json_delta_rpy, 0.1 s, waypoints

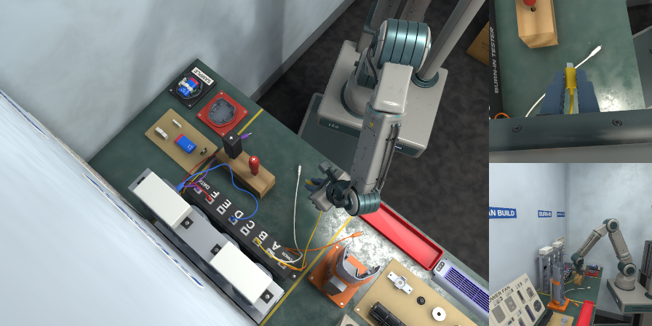R 424 -65 179, -24 -53 -81, -92 40 1, 13. Camera 804 -52 1351, -30 -17 -94, -37 93 -5

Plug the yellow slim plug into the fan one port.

{"arm": {"position": {"x": 24.5, "y": -14.3, "z": 22.1}, "rotation": {"roll": -3.0, "pitch": 4.0, "yaw": 17.5}, "grip": 0.07}}
